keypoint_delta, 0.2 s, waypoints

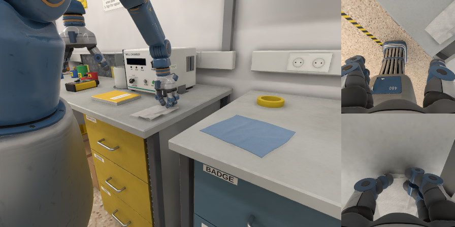R -27 231 766, 6 100 -1, 74 -5 -67, 19, tips 0 -20 115, 15 21 118, -15 21 118. L -288 53 614, 0 100 0, 100 0 9, 115, tips 0 72 116, 15 -71 117, -15 -71 117. Camera 1135, -1 35 94, 100 4 0

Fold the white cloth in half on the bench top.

R501505500496500502503499496t500499501i500500500m500500500 L500500500
